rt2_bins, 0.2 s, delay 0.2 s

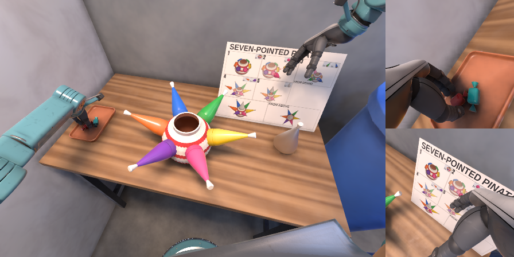R 517 -416 272, -32 50 -80, 86 -20 -47, 96, tips 15 -12 123, 21 106 124, 4 107 125. L 667 338 28, 0 -1 -100, -70 -71 0, 32, tips 15 -23 125, 21 -69 125, 5 -69 125. Base. Camera 136 -15 571, 60 -12 -79, -20 -98 0

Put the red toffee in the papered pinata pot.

0 128 128 128 128 128 128 0 128 128 128 128 128 128 128 128 128 128 128 128 128 128 128 214 128 125 128 128 131 128 128 131 128 128 128 128
